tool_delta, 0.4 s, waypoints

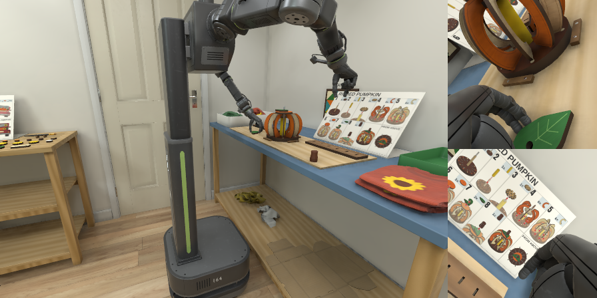R 456 27 842, 0 100 0, 94 0 35, 22, tips 12 15 104, 12 63 105, 5 37 62, -8 33 55, -18 33 50. L 205 267 1329, 0 100 -8, -91 3 42, 44, tips 12 -6 104, 20 -62 106, 6 -63 105, -8 -33 56, -17 -33 50. Base. Camera 1088, 0 28 96, 100 1 0

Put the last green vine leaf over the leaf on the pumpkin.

R500500500500500500499t501500500i500500500m500500500r500500500l500500500 L502500477500500500483t501490500i499504499m500504500r500500499l500500500 B500500500
